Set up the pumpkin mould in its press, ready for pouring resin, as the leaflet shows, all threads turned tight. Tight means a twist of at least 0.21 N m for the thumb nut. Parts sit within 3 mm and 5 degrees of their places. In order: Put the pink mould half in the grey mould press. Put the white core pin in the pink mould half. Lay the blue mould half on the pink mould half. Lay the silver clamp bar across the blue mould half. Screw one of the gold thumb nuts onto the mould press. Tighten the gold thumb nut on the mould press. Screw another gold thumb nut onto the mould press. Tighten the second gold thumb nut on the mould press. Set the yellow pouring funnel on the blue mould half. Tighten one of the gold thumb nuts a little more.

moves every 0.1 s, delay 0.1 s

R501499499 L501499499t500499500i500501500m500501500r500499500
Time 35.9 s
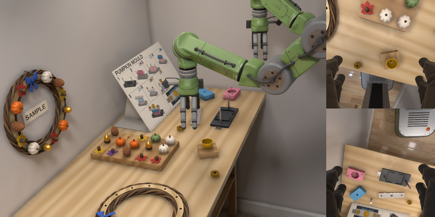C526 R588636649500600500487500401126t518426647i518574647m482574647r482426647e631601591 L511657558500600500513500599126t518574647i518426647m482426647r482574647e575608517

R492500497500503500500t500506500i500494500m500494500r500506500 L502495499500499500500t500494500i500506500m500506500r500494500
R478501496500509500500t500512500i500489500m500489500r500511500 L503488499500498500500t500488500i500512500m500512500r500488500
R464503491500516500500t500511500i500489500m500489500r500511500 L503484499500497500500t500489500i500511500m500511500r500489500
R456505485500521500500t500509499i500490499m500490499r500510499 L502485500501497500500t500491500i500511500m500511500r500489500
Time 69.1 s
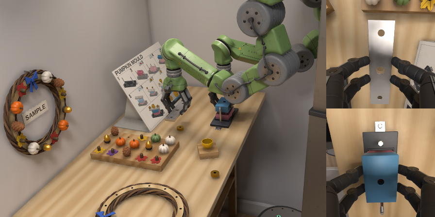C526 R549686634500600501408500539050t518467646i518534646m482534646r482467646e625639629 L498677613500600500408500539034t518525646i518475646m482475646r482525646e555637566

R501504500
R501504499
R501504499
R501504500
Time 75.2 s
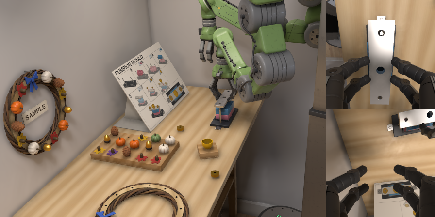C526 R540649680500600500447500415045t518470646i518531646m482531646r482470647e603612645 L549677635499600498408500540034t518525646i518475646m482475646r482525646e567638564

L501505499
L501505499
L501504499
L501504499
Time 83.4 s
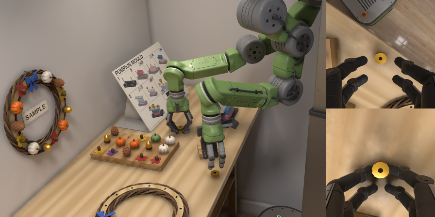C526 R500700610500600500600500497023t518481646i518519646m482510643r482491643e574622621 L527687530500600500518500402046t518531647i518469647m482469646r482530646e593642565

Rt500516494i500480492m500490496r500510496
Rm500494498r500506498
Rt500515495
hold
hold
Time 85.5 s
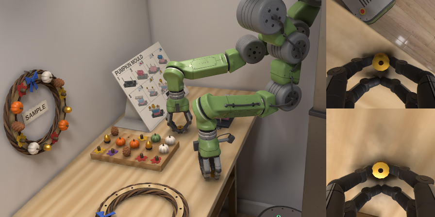C526 R500700610500600500600500497022t518481647i518520646m482507642r482495642e575622621 L523700530500600500518500402024t518520646i518480646m482493642r482506641e592647564

Lt500494498i500508498m500493503r500507503
hold
Li500510497m500497501r500503501
R502497500 L501497500
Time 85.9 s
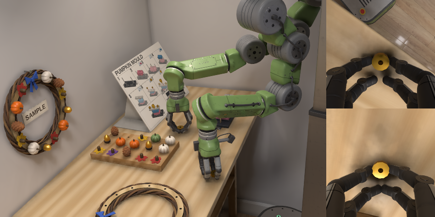C526 R500700610500600500600500497022t518481647i518520646m482507642r482495642e574622621 L523700530500600500518500402025t518520646i518479647m482487644r482512644e592647564

R502486501500497500500 L500485500
R503472502500493500500 L497470499
R512462508500481501500 L487460494500498500500
R524460514500468500500 L476458489500497500500t500493498i500511497m500501500r500499500
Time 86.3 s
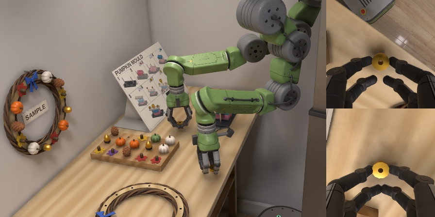C526 R503688612500600500599501516022t518481647i518520646m482507642r482495642e578621622 L519688528500600500519500402025t518520646i518479647m482487644r482512644e588645562

R533463519500459499500 L464462485500496500500t500492497i500513496m500503499r500497499
R537467522500454499500 L457468483500496500500t500490497i500515495m500505498r500495498
R542477525501452499500 L452476483500496500500t500489496i500517494m500506497r500494497
R545484527501452499500 L449482485500496501500t500487495i500519493m500506497r500494497
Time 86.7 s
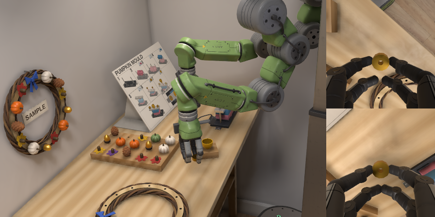C526 R516677620499600500575500566022t518481647i518520646m482507642r482495642e593619626 L503677523501600500524500403025t518520646i518479647m482491642r482508642e569640553

R547489528501455499500e543502511 L448488493500496501500t500486495i500521492m500506498r500494498
R547491528501460499500 L450493504500496501500
R548493529500472498500 L460497524500495501500i500520492
R548494529500485498500 L473498542500495501500
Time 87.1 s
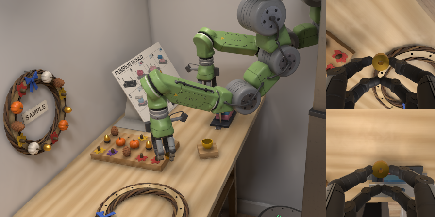C526 R538672631500600500528500596022t518481647i518520646m482507642r482495642e613619629 L481674528501600500531500405024t518520646i518480646m482493642r482506642e551638547

R549497529500494499500e539527505 L485500554500495501500e502487512
R549499529e538531502 L493501557500495501500e509483514
R548502527 L496501558500495502500e508489513
R543506525e535507497 L498502557500495501500e503500511
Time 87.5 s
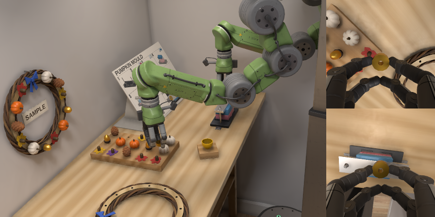C526 R558672642499600500525500597022t518481647i518520646m482507642r482495642e630628629 L479674552500600499538499407024t518520646i518480646m482493642r482506642e552633552

R532508519e525506497 L501502557501495501500e501503511
R521509513e515507497 L504503556501495500500e502503506
R511505507 L507502556501495500500
L510502556501495500500
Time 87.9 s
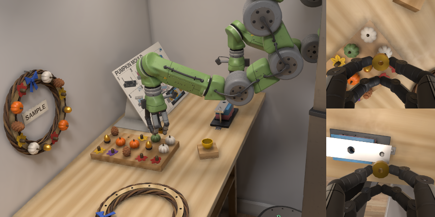C526 R565675646500600500525500597022t518481647i518520646m482507642r482495642e638630628 L481675575501600499544499410024t518520646i518480646m482493642r482506642e553634557

L512502556501495501500
L514502556501495501500
L518502554501495500500e500502512
L523502551501495500500e503499511
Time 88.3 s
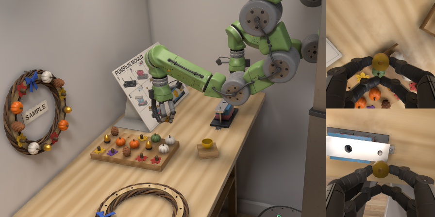C526 R565675646500600500525500597022t518481647i518520646m482507642r482495642e638630628 L487676595500600499550499413024t518520646i518480646m482493642r482506642e553636562

L533502541501495500500e513501504
L544502527501496500500e523505495
L552501507501496500500e534502483
L555501491501496500500
